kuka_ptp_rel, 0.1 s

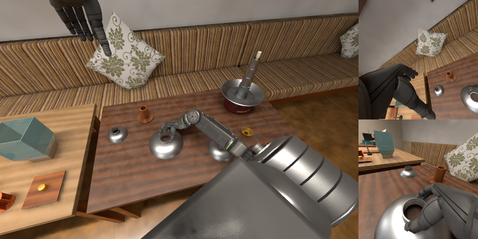R joints 3 32 -7 93 71 -59 -5, 474 -216 53, -14 57 -81, 97 24 0, 57, tips 13 3 105, 20 73 105, 5 73 105, -8 34 55, -18 33 50. L joints 151 -1 -116 82 -61 70 -108, 470 -92 544, 0 0 -100, -100 0 0, 81, tips 13 10 103, 18 -89 104, 3 -90 105, -11 -90 102, -24 -88 86. Torso joints 723. Camera 115 -47 668, 52 -37 -77, -58 -81 0

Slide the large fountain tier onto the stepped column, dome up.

R: PTP_REL {A1 0.06, A2 -0.01, A3 -0.03, A4 0.06, A5 -0.06, A6 -0.04, A7 0.12}
R: GRIP(40.0)
R: SET_index({index_x 0.0, index_y -0.9, index_z -0.5})
R: SET_middle({middle_x 0.0, middle_y -1.3, middle_z -0.6})
